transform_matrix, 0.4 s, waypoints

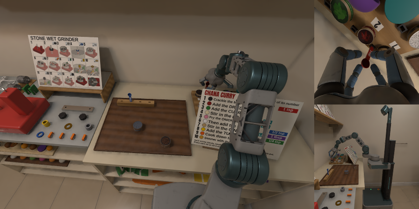R 763 -99 970, 47 6 -88, -8 100 2, 42, tips 0 -31 157, 28 0 157, 0 30 157, -31 0 157. Base. Head 5 48. Camera 19 170 1567, 67 6 -74, 9 -100 0
matrix: -0.881 -0.078 0.466 0.763 -0.057 0.997 0.058 -0.099 -0.469 0.025 -0.883 0.970; gripper: 0.042; thumb: 0.000 -0.031 0.157; index: 0.028 0.000 0.157; middle: 0.000 0.030 0.157; ring: -0.031 0.000 0.157
base: 0.000 0.000 0.000
head: 0.089 0.837

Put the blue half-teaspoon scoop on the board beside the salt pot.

matrix: -0.883 -0.078 0.462 0.751 -0.058 0.997 0.058 -0.090 -0.465 0.024 -0.885 0.995; index: 0.031 0.000 0.158; middle: 0.000 0.031 0.157; ring: -0.031 0.000 0.158
head: 0.087 0.836
